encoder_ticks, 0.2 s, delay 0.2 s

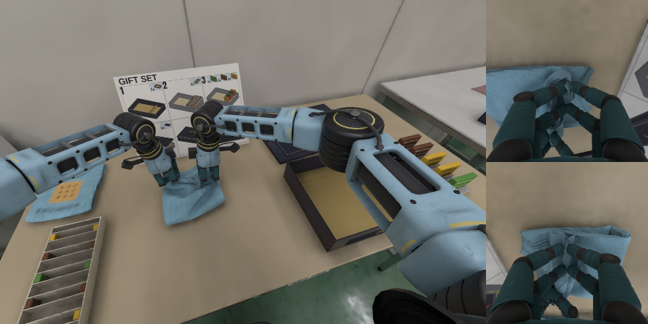R joints 86 17 -97 68 -88 73 51, 566 -40 53, 6 14 -99, -100 1 -6, 0, tips 18 -10 128, 19 6 126, -19 7 127, -19 -9 128. L joints 88 19 -102 65 -87 66 46, 599 68 49, 14 -14 -98, 99 0 15, 0, tips 19 11 128, 19 -6 126, -19 -5 126, -19 5 127. Torso joints 653. Base. Head -17 46. Camera 132 -24 554, 66 -21 -72, -30 -95 0
3025,2236,950,2818,1041,2879,2629,0,18,-10,128,19,6,126,-19,7,127,-19,-9,128,3052,2259,892,2790,1059,2803,2570,0,19,11,128,19,-6,126,-19,-5,126,-19,5,127,653,0,0,2048,1851,2573

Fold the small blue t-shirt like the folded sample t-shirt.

3012,2231,950,2799,1049,2878,2615,0,18,13,115,19,-23,105,-19,-26,103,-19,25,103,3045,2253,891,2778,1061,2803,2563,0,19,-13,115,19,24,104,-19,25,103,-19,-25,104,653,0,0,2048,1851,2573
